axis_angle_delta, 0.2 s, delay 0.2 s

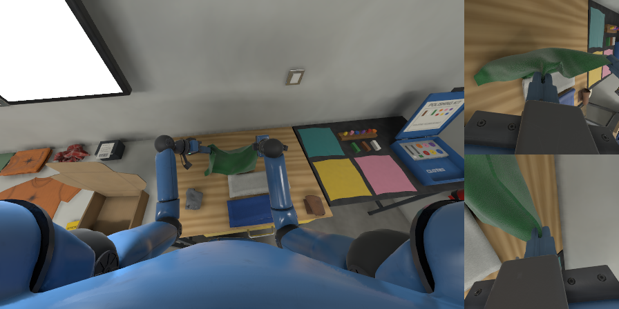R 587 -128 1036, 66 9 -74, 74 10 67, 3. L 557 126 1023, 36 -63 -69, -18 -77 61, 4. Base. Head 0 56. Camera 101 0 1662, 56 0 -83, 0 -100 0

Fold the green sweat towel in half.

right position: 3.1 0.5 -1.9; rotation: -0.70 0.34 0.63 0.1; gripper: 0.0
left position: 2.9 0.4 -1.5; rotation: 0.67 -0.34 -0.66 12.5; gripper: 0.1
base: 0.0 0.0 0.0
